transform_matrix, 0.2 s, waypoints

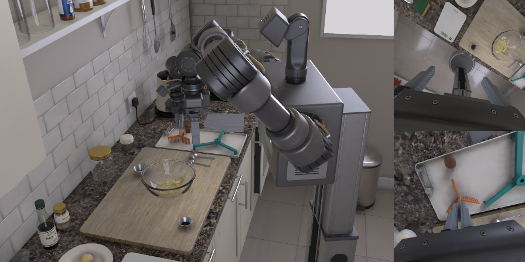R 431 -592 99, 0 0 -100, -93 36 0, 7. L 362 137 464, 0 0 -100, 0 -100 0, 110. Base. Camera 367 1242 1063, -1 -88 -48, -100 3 -5
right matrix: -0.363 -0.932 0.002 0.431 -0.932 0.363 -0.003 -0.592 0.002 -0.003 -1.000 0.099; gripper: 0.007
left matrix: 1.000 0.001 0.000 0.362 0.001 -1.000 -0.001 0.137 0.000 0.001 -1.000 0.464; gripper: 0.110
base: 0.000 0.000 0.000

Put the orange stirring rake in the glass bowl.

right matrix: -0.387 -0.922 0.002 0.431 -0.922 0.387 -0.003 -0.583 0.002 -0.003 -1.000 0.125; gripper: 0.000
